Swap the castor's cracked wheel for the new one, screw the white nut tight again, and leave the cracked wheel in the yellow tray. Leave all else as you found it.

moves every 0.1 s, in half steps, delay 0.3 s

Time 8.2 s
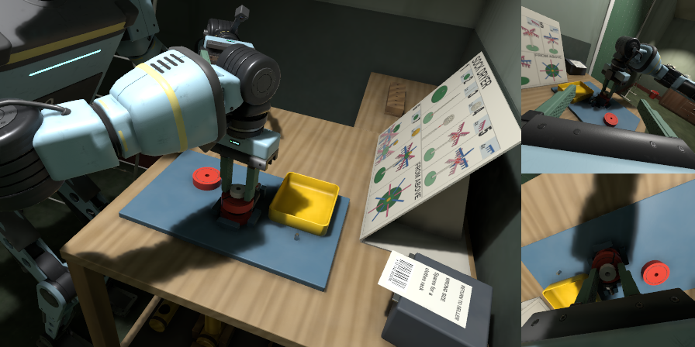C536 R498605376499600500416499554035e435563334 L494572433524506403404485475110e456631525

R500500500500612500500
R500500500500610500500
R500500500500610500500
R500500500501610499500
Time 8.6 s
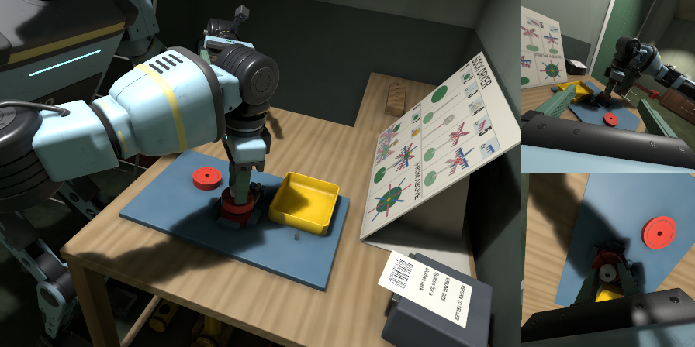C536 R498605376500600500482500598035e435563334 L494572433524506403404485475110e456631525

R500500500500610497500
R500500500499610499500
R500500500500610500500
R500500500500610500500
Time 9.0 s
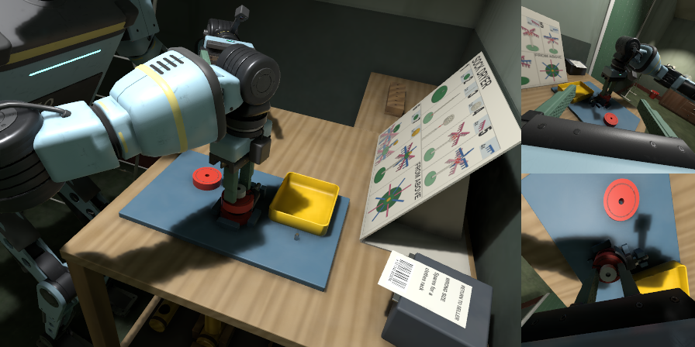C536 R498605376500600500560500580035e435563334 L494572433524506403404485475110e456631525

R499500499500612500500e499494499
R500500500500612500500
R500498500500604500500
R500500500500564500500
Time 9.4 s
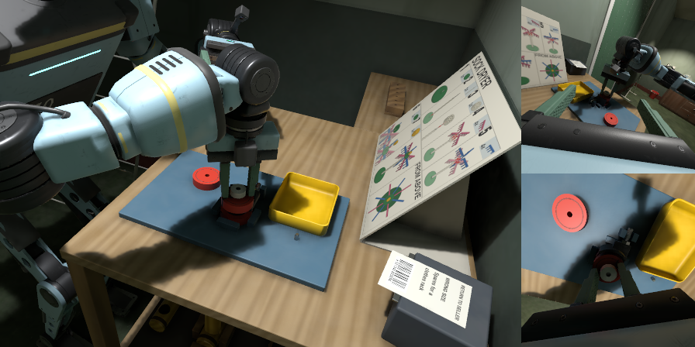C536 R498605376500600500598500521035e435564334 L494572433524506403404485475110e456631525

R500500500500522500500
R500500500500504500500
R500500500500500500465
hold
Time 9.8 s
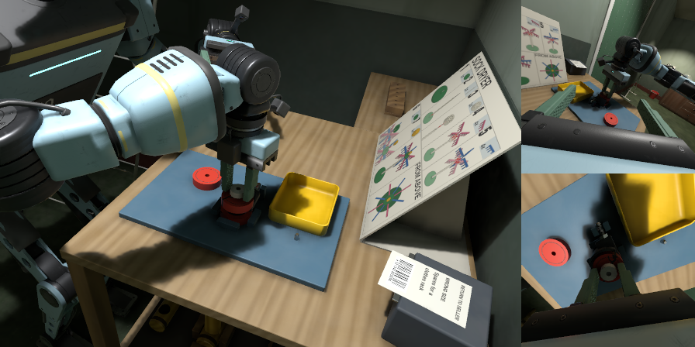C536 R498605376500600500584500445035e435563334 L494572433524506403404485475110e456631525

hold
hold
hold
hold
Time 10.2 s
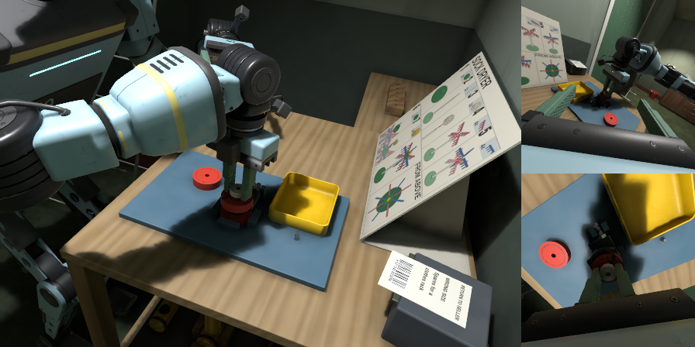C536 R498605376500600500583500444026e435563334 L494572433524506403404485475110e456631525

R500500500500454500500
R500500500500408500500
R500500500500390500500
R500500500500390500500
R499500501500390500500
R499500501501390501500
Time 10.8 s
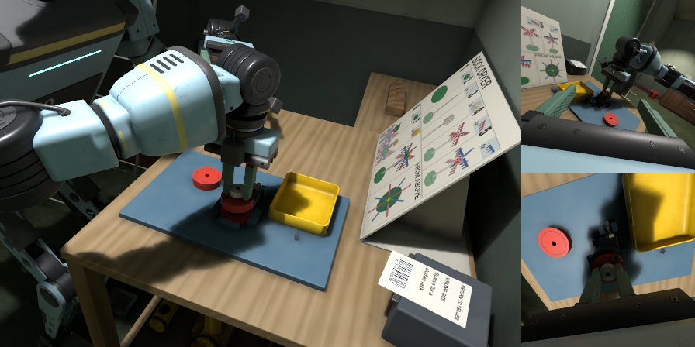C536 R498605376500600500597500474026e435563334 L494572433524506403404485475110e456631525

R499500501501388501500
R500500500500388500500
R500500500500390500500
R500500500499390501500
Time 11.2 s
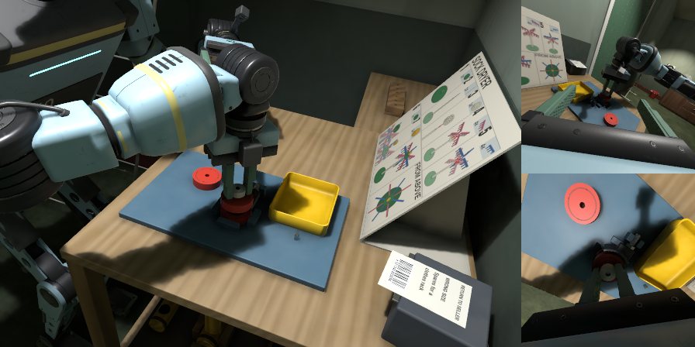C536 R498605376500600500590500543026e435563333 L494572433524506403404485475110e456631525

R500500500499390501500
R500500500500388503500
R500500500501390501500
R499500499500390500500
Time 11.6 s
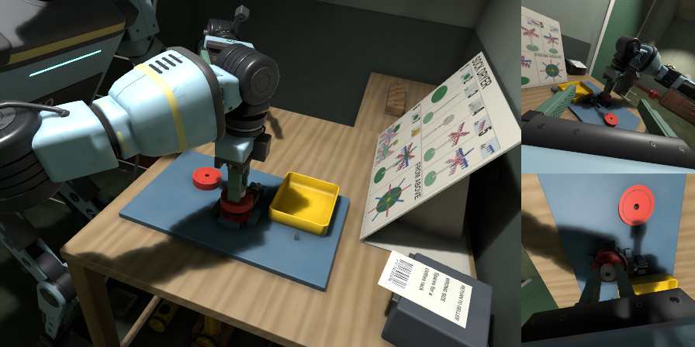C536 R498605376500600500520500598026e435563334 L494572433524506403404485475110e456631525

R499500499500390500500
R499500499499388501500
R500500500499390501500
R500500500499390501500
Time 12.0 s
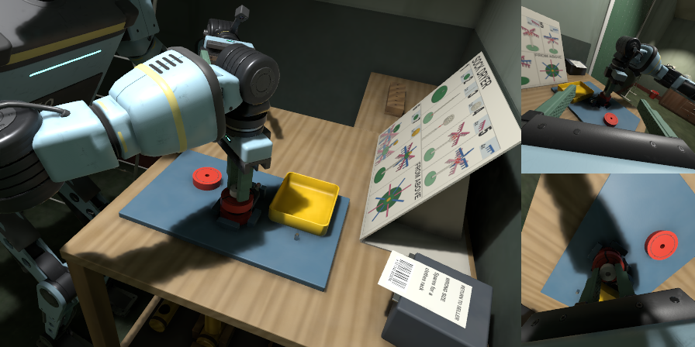C536 R498605376500600500441500581026e435563333 L494572433524506403404485475110e456631525

R500500500500388503500
R499500499500388503500
R499502499499388501500
R499502499499388501500
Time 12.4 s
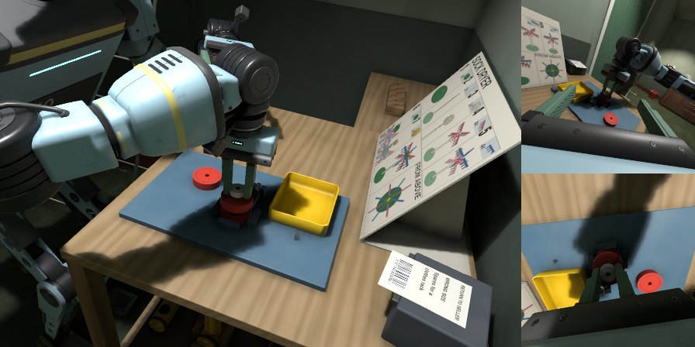C536 R498605376501600500401501513026e435563333 L494572433524506403404485475110e456631525

R499502499499390501500
R500502500499390501500
R500502500499388501500
R500502500499388501500
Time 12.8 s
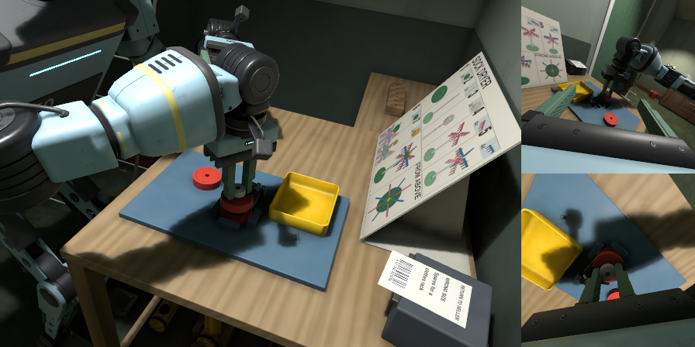C536 R498604376500600500424501435026e435563333 L494572433524506403404485475110e456631525

R500502500499390501500
R501502499499396501500
R500502500499434501500
hold
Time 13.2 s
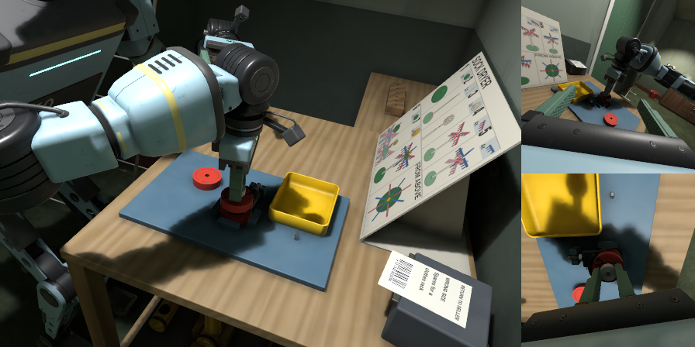C536 R498604376500600501495501400026e435563333 L494572433524506403404485475110e456631525

R500502500499496499500
hold
hold
R501502499500502500510
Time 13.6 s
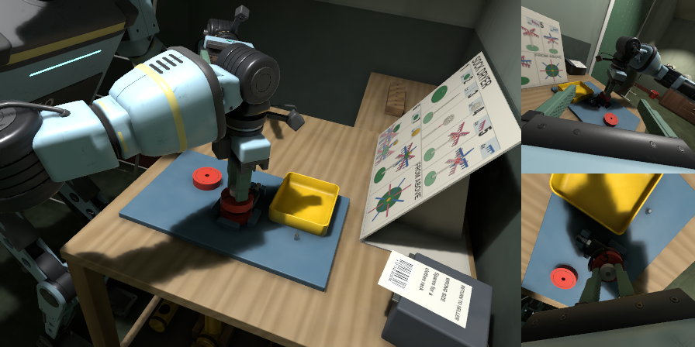C536 R498604376500600500543500410026e435563334 L494572433524506403404485475110e456631525

R501502499500502500509
hold
hold
R499500501500508500500
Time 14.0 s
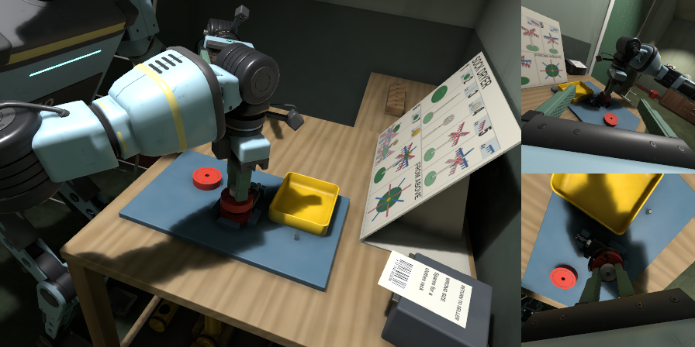C536 R498604376500600500544500410026e435563333 L494572433524506403404485475110e456631525

R500500500500546500500
R500500500500586500500
R500498500499606499500
R500500500499610499500
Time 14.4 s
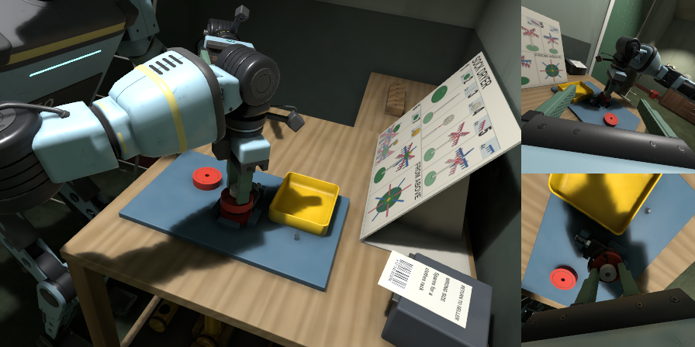C536 R498605376500600500541500409035e435563333 L494572433524506403404485475110e456631525

R500500500500610500500
R500500500501610499500
R501500501501612499500e499494499
R500500500500610500500
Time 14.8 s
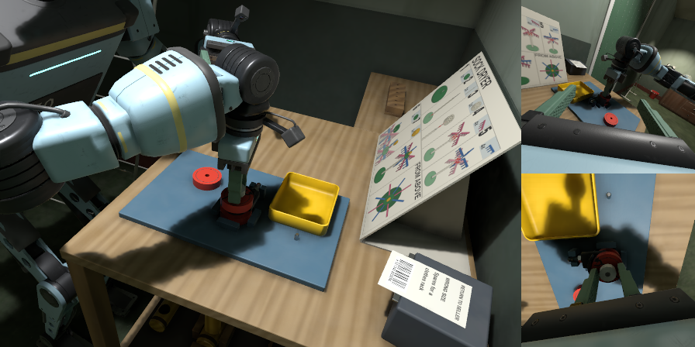C536 R498605376500600500471500404035e435563334 L494572433524506403404485475110e456631525

R500500500500610500500
R500500500499610499500
R500500500499610499500
R500500500501612499500
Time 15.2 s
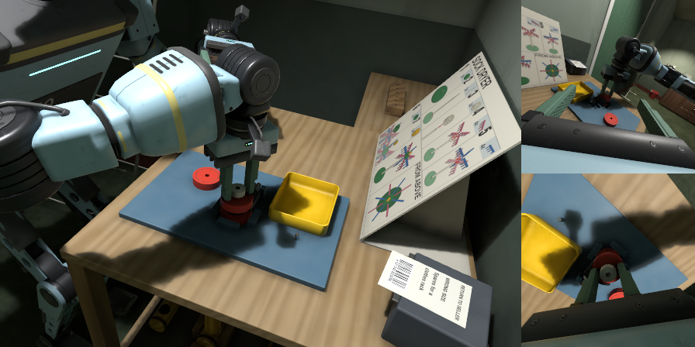C536 R498605376500600500410500455035e435563334 L494572433524506403404485475110e456631525

R500500500501612499500
R500500500500610500500
R500500500500610500500
R500500500499610499500
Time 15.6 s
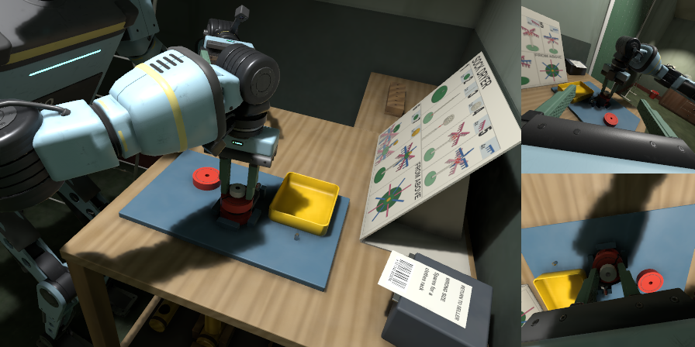C536 R498605376500600500406500535035e435563334 L494572433524506403404485475110e456631525

R500500500499610499500
R500500500500612500500
R500500500501612499500
R500500500500610497500
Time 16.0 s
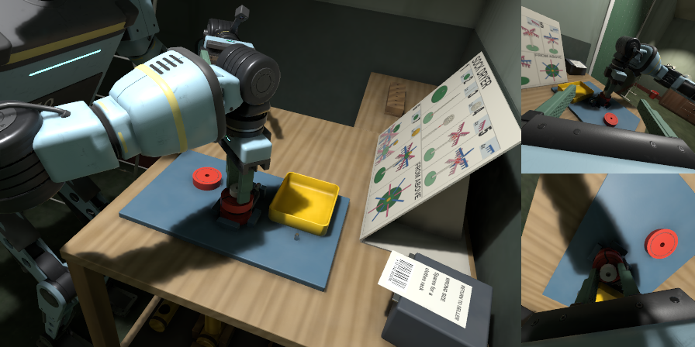C536 R498605376500600500462500593035e435563334 L494572433524506403404485475110e456631525

R500500500500610500500e500494500
R499500501500610500500
R500500500500612500500
R500500500500610500500
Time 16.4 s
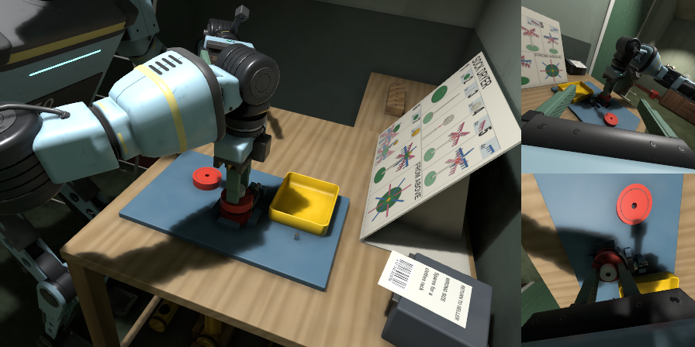C536 R498605376500600500542500591035e435564333 L494572433524506403404485475110e456631525

R500500500500612500500
R500500500499610499500
R500500500499610499500
R500500500501604499500
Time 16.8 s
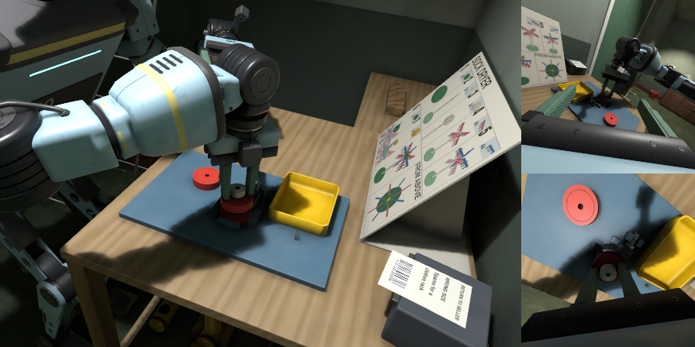C536 R498605376500600500595500531035e435563334 L494572433524506403404485475110e456631525

R500500500501566499500
R500500500500524500500
R500500500
R500500500500500500465
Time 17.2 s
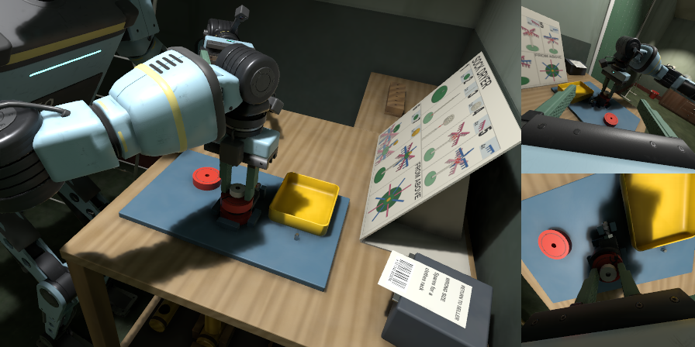C536 R498605376500600500588500453035e435563334 L494572433524506403404485475110e456631525

hold
hold
hold
hold
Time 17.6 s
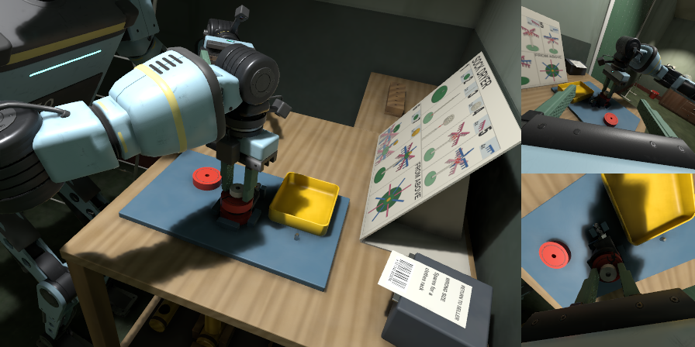C536 R498605376500600500582500443033e435563333 L494572433524506403404485475110e456631525

hold
R500500500500454500500
R500500500499408501500
R500500500499390501500
R500500500500388500500
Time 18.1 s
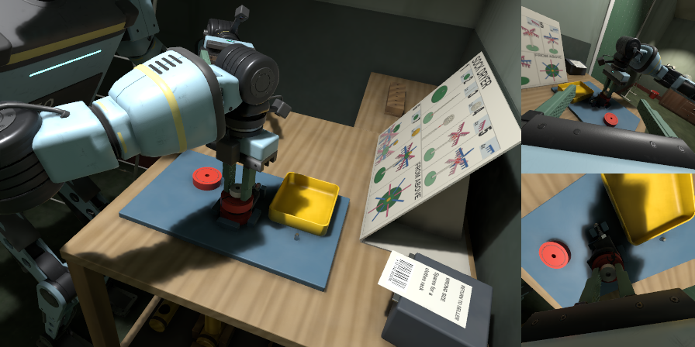C536 R498605376500600500585500447026e435563333 L494572433524506403404485475110e456631525

R500500500501390501500
R500500500499390501500
R500500500499390501500
R500500500499388501500
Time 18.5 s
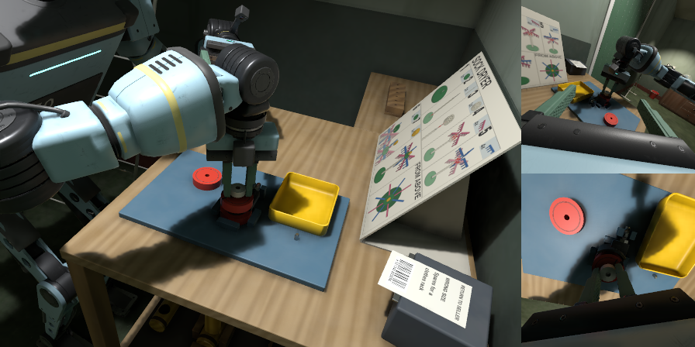C536 R498605376500600500597500525026e435563333 L494572433524506403404485475110e456631525

R499500499500388500500
R499500499500390500500
R500500500499390501500
R500500500499390501500
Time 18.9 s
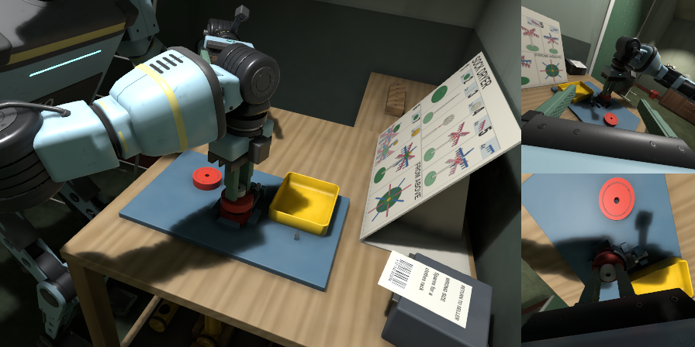C536 R498604376500600500548500588026e435563334 L494572433524506403404485475110e456631525

R500500500499388501500
R499500499499388501500
R499500499499388501500
R500500497499390501500
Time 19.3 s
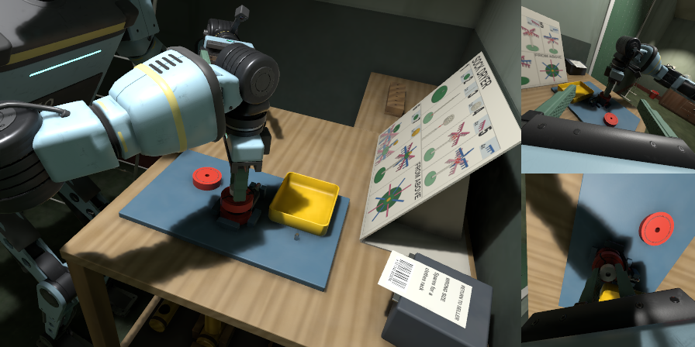C536 R498604376500600500469500595026e435563334 L494572433524506403404485475110e456631525

R501500499499390501500
R501500499500390500500
R500500500500388500500
R500500500500388500500
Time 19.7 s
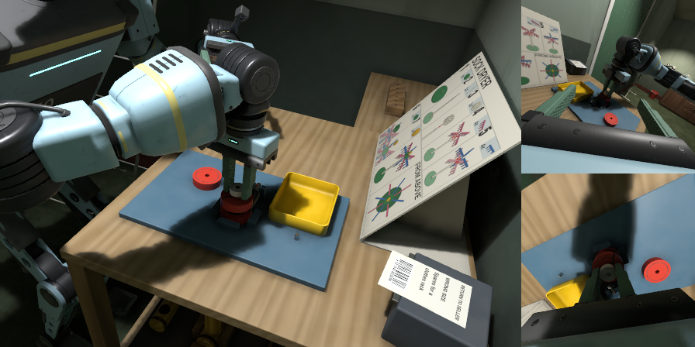C536 R498604376500600500409500541026e435563334 L494572433524506403404485475110e456631525

R500500500499388501500
R500500500499390501500
R500500500500390500500
R500500500501388501500
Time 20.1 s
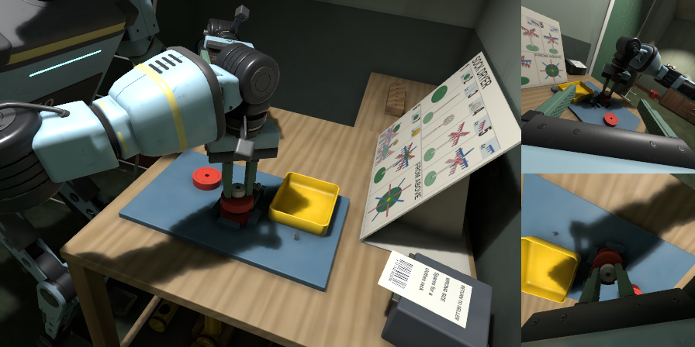C536 R498604376500600500404500471026e435563333 L494572433524506403404485475110e456631525

R500500500499388501500
R500500500499388501500
R500500500500388500500
R500500500501396501500
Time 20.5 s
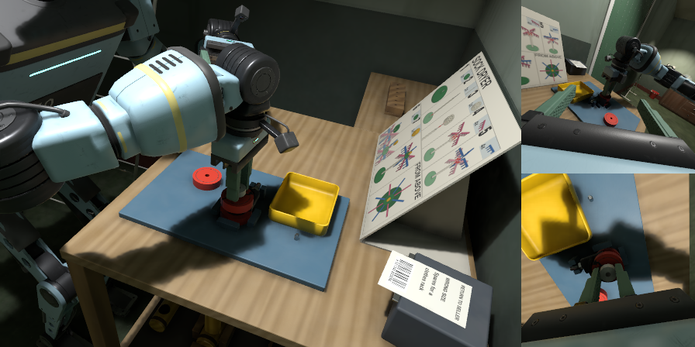C536 R498604376500600500466500406026e435563334 L494572433524506403404485475110e456631525

R499500501500436500500
R499500501500476500500
hold
hold
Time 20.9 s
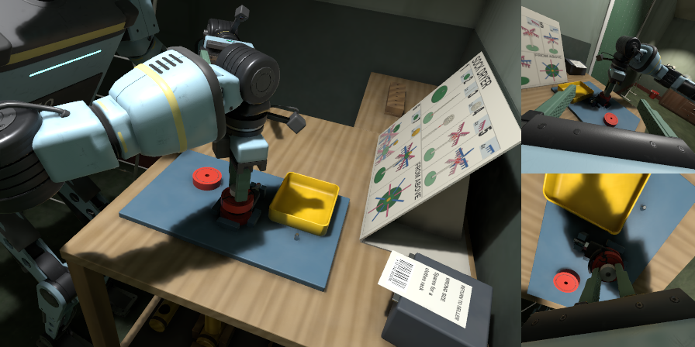C536 R498604376500600500540500408026e435563334 L494572433524506403404485475110e456631525

R500500500500500500510
R500500500500500500509
hold
hold
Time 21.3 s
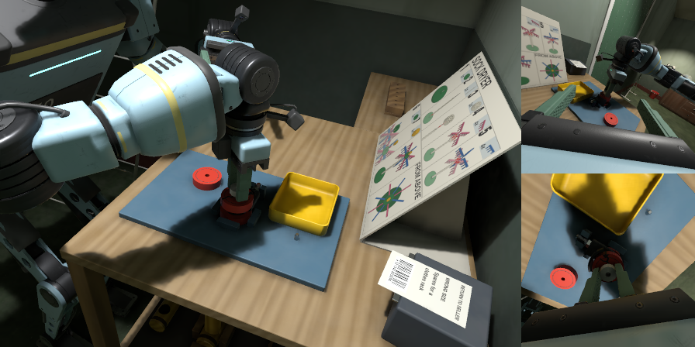C536 R498604376500600500544500410026e435563333 L494572433524506403404485475110e456631525

R500500500500508500500
R500500500500546500500
R500500500500586500500
R500500500500606500500
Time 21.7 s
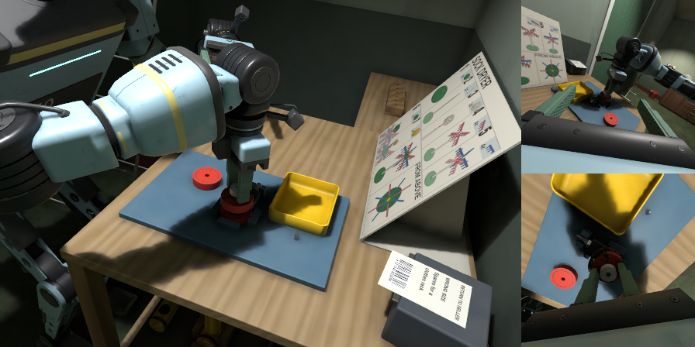C536 R498604376500600500544500410035e435563333 L494572433524506403404485475110e456631525

R500500500500610500500
R500500500500610500500
R500500500500612500500e500494500
R500500500499610499500
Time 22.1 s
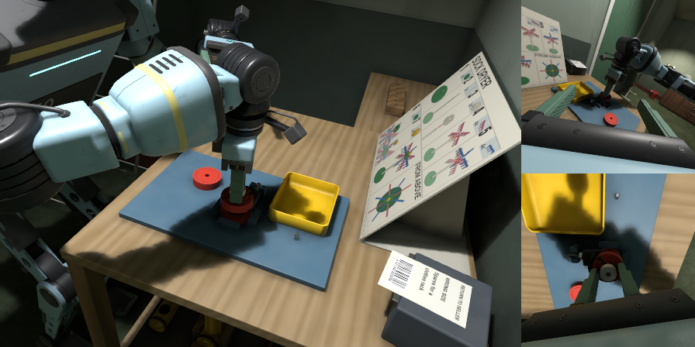C536 R498604376500600500483500402035e435563334 L494572433524506403404485475110e456631525

R500498500499610499500
R500500500501610499500
R500500500501612499500
R499500499500612500500
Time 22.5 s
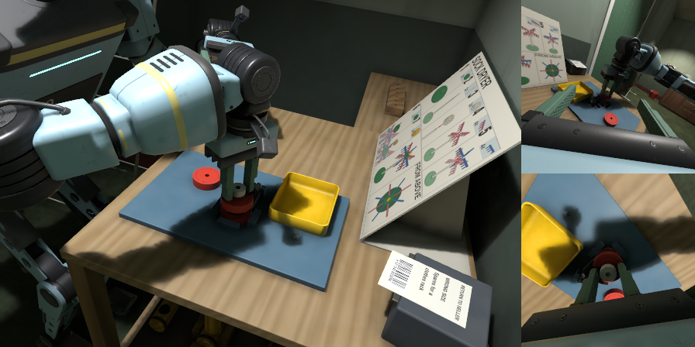C536 R498604376500600500416500446035e435563334 L494572433524506403404485475110e457631525

R500500500500610500500
R500500500499610499500
R500500500499612499500
R500500500500612497500
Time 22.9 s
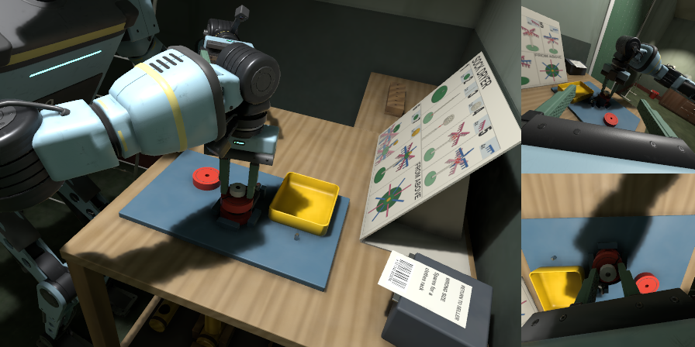C536 R498604376500600500403500525035e435563334 L494572433524506403404485475110e457631525

R500500500501610499500
R500500500500610500500
R500500500500610500500
R500500500499610499500
